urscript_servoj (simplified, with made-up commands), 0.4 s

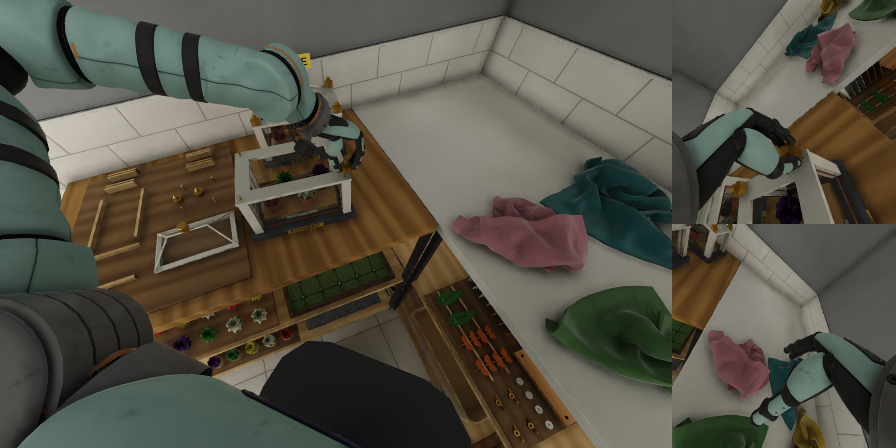R joints -32 113 66 121 120 -77 58, 428 -301 286, 0 0 -100, 98 20 0, 81, tips 13 -10 103, 18 89 104, 3 90 105. L joints 116 77 -104 120 98 -43 42, 493 147 169, 0 0 -100, -75 66 0, 16, tips 13 -25 104, 21 -53 106, 6 -54 105. Torso joints 205. Base. Head 20 47. Camera 156 26 493, 50 24 -83, 34 -94 -6
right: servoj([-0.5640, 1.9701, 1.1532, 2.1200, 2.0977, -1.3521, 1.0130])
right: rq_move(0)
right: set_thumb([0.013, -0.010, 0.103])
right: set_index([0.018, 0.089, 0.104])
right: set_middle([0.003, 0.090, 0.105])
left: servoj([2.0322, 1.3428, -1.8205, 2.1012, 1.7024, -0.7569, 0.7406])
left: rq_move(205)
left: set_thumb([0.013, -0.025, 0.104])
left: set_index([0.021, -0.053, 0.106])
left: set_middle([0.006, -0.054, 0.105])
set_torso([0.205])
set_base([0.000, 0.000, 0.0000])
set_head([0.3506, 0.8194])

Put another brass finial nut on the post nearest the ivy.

right: servoj([-0.5645, 1.9703, 1.1528, 2.1193, 2.0978, -1.3510, 1.0119])
left: servoj([2.0223, 1.3415, -1.8223, 2.1002, 1.6840, -0.7454, 0.7435])
left: rq_move(251)
left: set_thumb([0.015, -0.041, 0.099])
left: set_index([0.019, -0.044, 0.103])
left: set_middle([0.005, -0.046, 0.102])
set_base([0.000, 0.000, 0.0001])
set_head([0.3484, 0.8197])
